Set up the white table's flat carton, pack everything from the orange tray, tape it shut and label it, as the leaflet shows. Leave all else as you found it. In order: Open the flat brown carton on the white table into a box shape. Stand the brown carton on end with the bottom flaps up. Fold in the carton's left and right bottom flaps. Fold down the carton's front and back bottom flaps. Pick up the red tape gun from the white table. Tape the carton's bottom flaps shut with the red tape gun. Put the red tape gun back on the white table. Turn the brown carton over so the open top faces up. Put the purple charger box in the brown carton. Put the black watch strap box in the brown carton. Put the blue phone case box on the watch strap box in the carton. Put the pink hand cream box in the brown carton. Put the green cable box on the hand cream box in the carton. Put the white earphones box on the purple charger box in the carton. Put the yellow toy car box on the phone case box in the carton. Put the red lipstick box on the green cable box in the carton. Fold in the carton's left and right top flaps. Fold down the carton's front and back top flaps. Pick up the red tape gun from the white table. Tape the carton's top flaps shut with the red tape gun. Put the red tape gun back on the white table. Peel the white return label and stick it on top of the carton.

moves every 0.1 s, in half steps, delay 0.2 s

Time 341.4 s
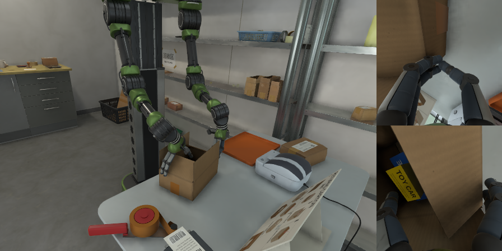C522 R490636469507599507431510429126t500411637i512588638m488589638e427555522 L542638498482589458558544568000t500507645i512497646m488498646e509558586

R497498523 L526498466500520500500
R499500518 L519498475500514500500
L510498486500508500500
R499498506
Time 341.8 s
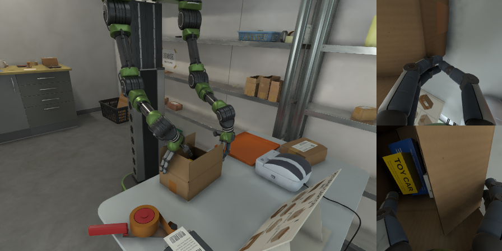C522 R489636473507599507429510431126t500411637i512588638m488587638e425557526 L546638492477589461567544560000t500507645i512498646m488498646e514553578

R499498504
hold
Rm500499501
hold
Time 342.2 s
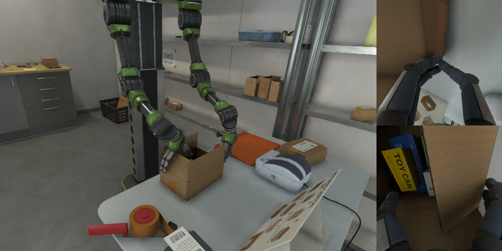C522 R489636474507599507429510431126t500411637i512588638m488588638e425557526 L547638490476589461568544559000t500507645i512498646m488498646e514553576

R498496502 L500498502
R496482501 L508488501
R496464501t500496497i500503498m500503498 L520478497500500502500
R498446502494500499500t500495496i500505497m500506496 L532462485501498508500
R501434504486498500500 L541454474502496514500
R505430509480494499500 L547448461501494520500
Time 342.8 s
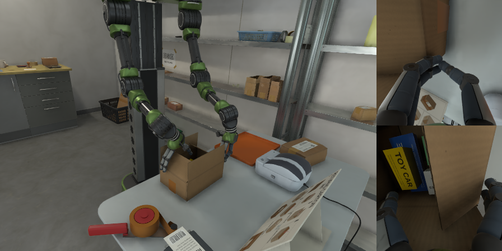C522 R489633474507599507429510431126t500409636i512589637m488588638e424558528 L549637490476589461568544559000t500507645i512497646m488498646e516552576

R508432513478494501500t500498498i500502498m500503498 L546444455501494522500
R521448519482494501500t500492494i500508494m500509494 L532442453501496520500
R534468527486496500500i500508495m500508495 L512442456500496514500
R551490535 L488442459501498508500
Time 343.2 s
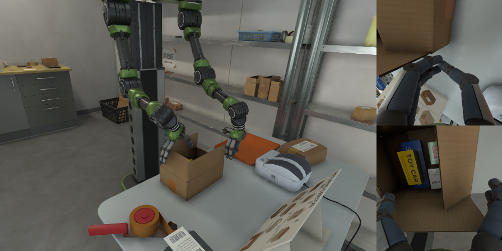C522 R490622475508600497430503428126t500406632i512593634m488594634e421560534 L556629484468587461561550561000t500507645i512497646m488498646e524543566

R560508542 L474442461
R560522542 L465446465
R556534539 L463454469
R541550531 L462468477
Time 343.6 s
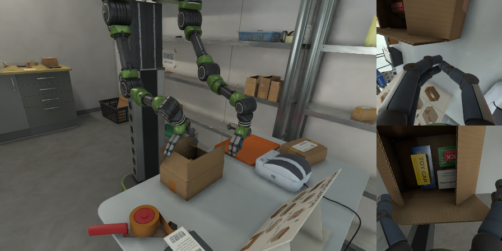C522 R498621480507599493431500427126t500401630i512601629m488601629e424560536 L555620477464585461558553562000t500507645i512497646m488498646e525539561

R527562520 L465480483
R514562512 L472492490
R505554507 L481496495
R501544506 L490498497
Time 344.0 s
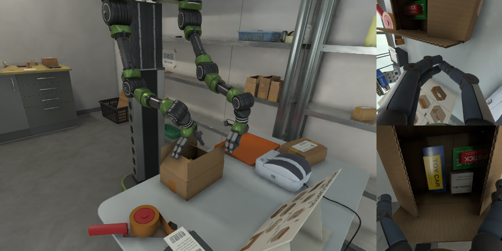C522 R504629484507599493431500427126t500401630i512601629m488602629e427559535 L549615473465585461558552562000t500507645i512497646m488498646e523539560

R499538504
R496530503t500497498
R496526501t500497498m500499501
Rt500497498
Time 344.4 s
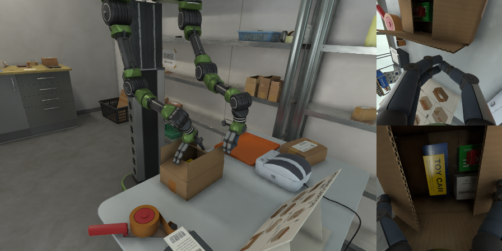C522 R505635485508599493431500427126t500400629i512601629m488602629e428559534 L548615472464585461558553562000t500507645i512497646m488498646e522539560

Rm500499501
Rt500502502
Rt500504504 L498498502
Rt500505505
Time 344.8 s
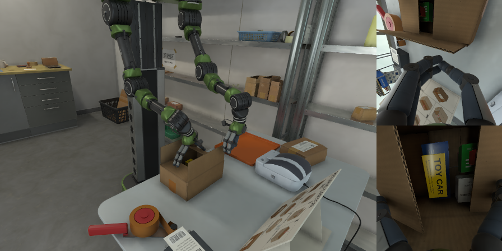C522 R505637485508599493431500427126t500394624i512601629m488601629e428559534 L548615472464585461558553562000t500507645i512497646m488498646e522539560

Rt500506505
Rt500507505
R496500501
R494492499t500506505
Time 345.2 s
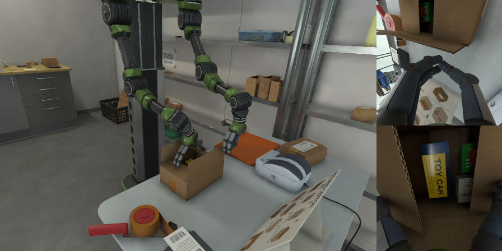C522 R505637485508599493431501427126t500395625i512601629m488602629e428559534 L548615472464585461558553562000t500507645i512497646m488498646e522539560

R490482497t500504503m500497502
R487472494t500503502m500496503
R485472492496502503500
R483480492498504502500t500501501m500497502
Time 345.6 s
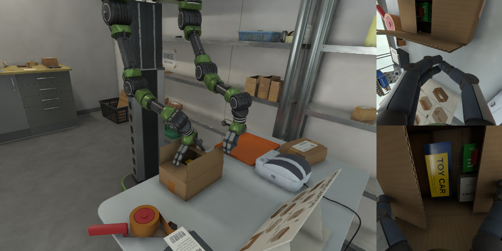C522 R505636485508599493432501427126t500399628i512601629m488603628e428559534 L548615472464585461558553562000t500507645i512497646m488498646e522539560

R485498494498504502500t500499500
R490512497t500499499
R494524499t500499499
R496530501
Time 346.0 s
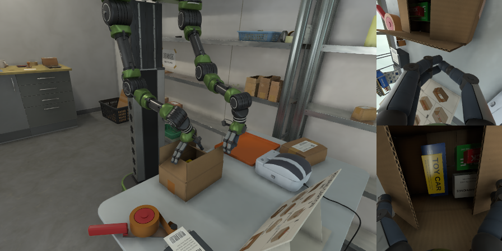C522 R503633483507599492431499428126t500401630i512601629m488600630e426560535 L548615472464585461558553562000t500507645i512497646m488498646e522539560

R496530501t500499499m500501499
R498526500
R498520502m500502499
R498516502t500498499m500503498
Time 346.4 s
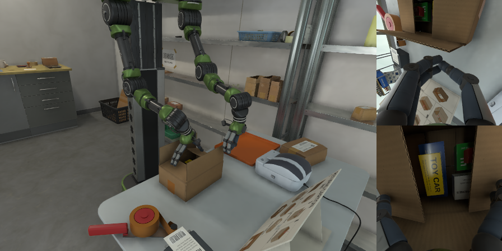C522 R502636483507599492430499428126t500400629i512601629m488599631e427559534 L548615472464585461558553562000t500507645i512497646m488498646e522539560

Rt500498498
hold
Rm500501499
hold
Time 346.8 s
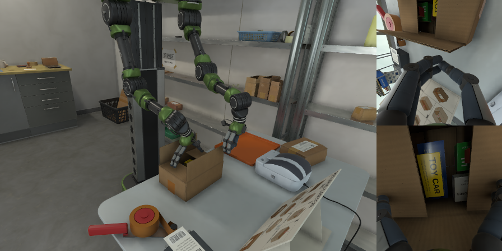C522 R502637483508599493430500428126t500397627i512601629m488601629e427559534 L547615472464585461558553562000t500507645i512497646m488498646e522539560

L496498503
R496512503497500505500 L488498502500502500500
R496514503495500505500 L477498505
L466500515
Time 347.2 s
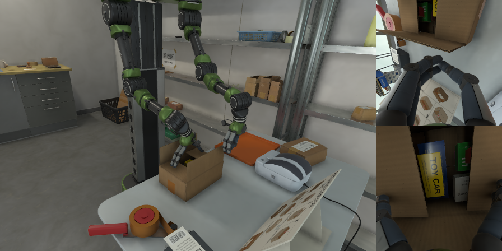C522 R502637483508599493430500428126t500398628i512601629m488601629e427559534 L547615472464585461558553562000t500507645i512497646m488498646e522539560

L461502526500502500500
L458506534
Rt500499499 L459512538
L461516538
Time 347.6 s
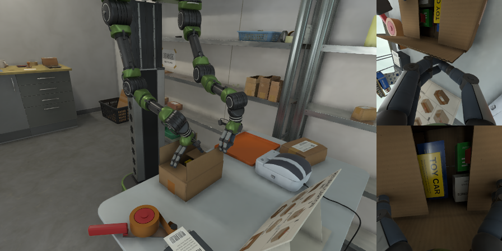C522 R502637483508599492430500428126t500398628i512601629m488601629e427559534 L543615475464585462559552561000t500507645i512498646m488498646e519542563

L463520536
L468518529i500501500
L475516522
L484510514
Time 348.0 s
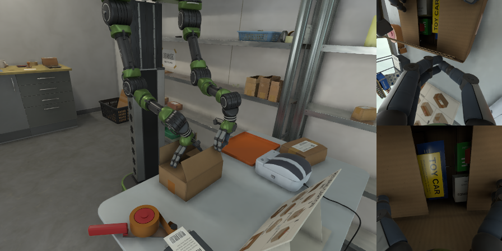C522 R502637483507599492431500428126t500398627i512601629m488601630e427559534 L537618480464585461559553561000t500507645i512498646m488498646e514549571

hold
Lt500498500
hold
Rm500502499
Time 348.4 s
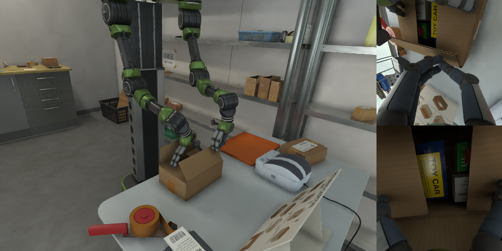C522 R502637483507599492431500428126t500398627i512601629m488601630e427559534 L535618482464585461559553561000t500507645i512498646m488498646e513551572

hold
Rt500501500 Lt500498499
L493508507
Rm500499500 L488516512
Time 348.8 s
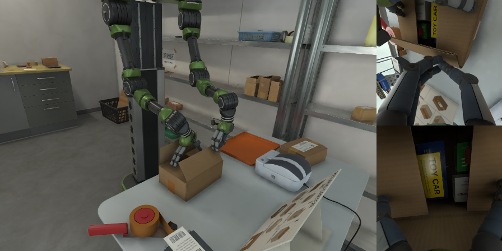C522 R502637483508599492431500428126t500398627i512601629m488603628e427559534 L535619482464585461559553561000t500507645i512498646m488498646e513551572

Rm500498501 L480530517t500498499
Rt500499499 L475542522
Rm500498501 L475556524
Rm500498501 L477562521
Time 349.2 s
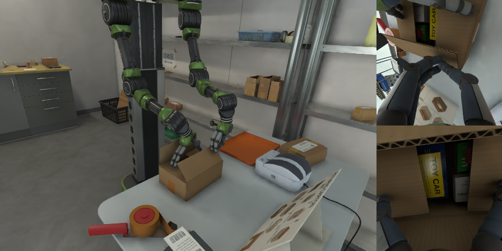C522 R502637483508599492431500428126t500399628i512602629m488603628e427559534 L533621483464585461559553561000t500507645i512498646m488498646e512552574

Rm500498501 L482556517
L488544512t500497499i500502499m500502499
L491530507t500496499i500504498m500503498
L495518505t500496499m500504498
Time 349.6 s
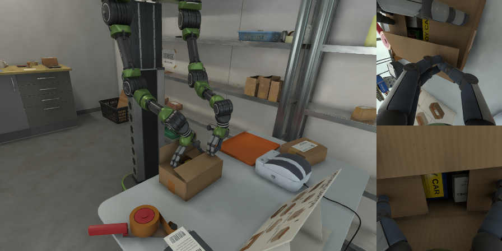C522 R502637483507599492431499428126t500398627i512601629m488601629e427559534 L531629486464585462559553561000t500505644i512497646m488497646e511553576

Lt500496499i500505498m500505498
Lt500495498i500506498m500506498
hold
hold
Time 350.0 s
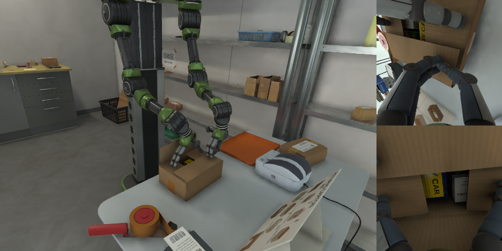C522 R502637483507599492431499428126t500398627i512601629m488601629e427559534 L530631486464585462559553561000t500503644i512497646m488497646e511553576

L498508502t500496498
L498510502i500505497
Rt500501501 L498512502
L498512502i500506497
Lt500499500i500503499m500503499
R500510502 L498512500t500501501i500502500m500502499
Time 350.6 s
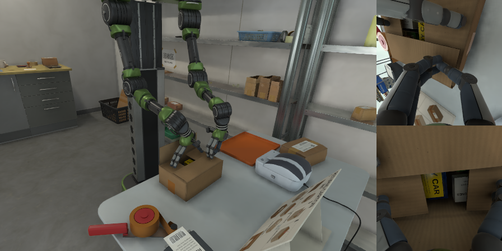C522 R502638483507599492431499428126t500397627i512601629m488601629e427559534 L530632487464585462559553561000t500503643i512497646m488497646e511553575

Lt500499499i500504498m500504498
Rt500503502 Lt500498499i500506497m500505497
Lt500499500i500506498m500506498
Rt500503502 Lt500501501m500505499
Rt500502502 Lt500500501
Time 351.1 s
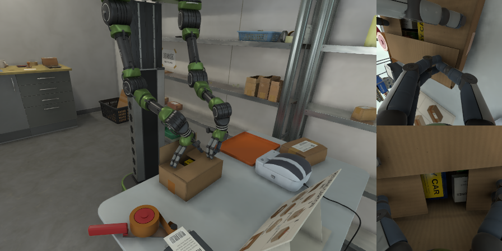C522 R502637483507599492431499428126t500397627i512601629m488601630e427559534 L530632487464585462559553561000t500502642i512496646m488496646e511553575

Lm500505498
hold
L498514502
Rt500505503i500498501m500497502
R500502500499500504500t500504503
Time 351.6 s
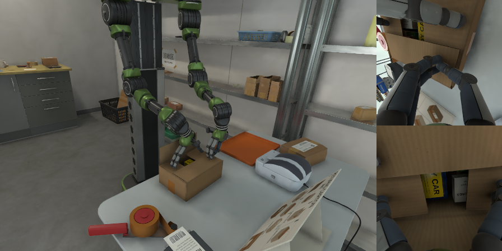C522 R502638483507599492431499428126t500397626i512601629m488600630e427559534 L530632487464585462559553561000t500502643i512497647m488496647e511553575

R499492496501500508500t500513510i500491507m500489508
R496472488505500509500t500524515i500482512m500479513
R494448483512500510500t500530517i500478513m500475514
R488428484509500507500t500529514i500480510m500477511
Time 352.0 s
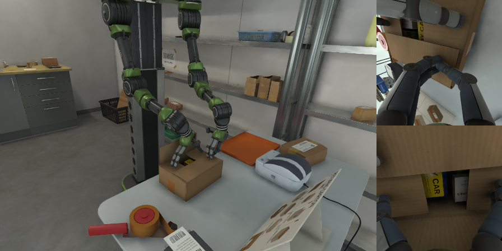C522 R502637483506600493431499428126t500400629i512597633m488598632e428558533 L530632487464585461559553561000t500502643i512496647m488496647e511553575

R484416488502500502500t500529510i500478508m500478508
R481408495495500495500t500486493i500509495m500510495
R478408501490500489500 L496514503
R482430503490500489500 L496512503
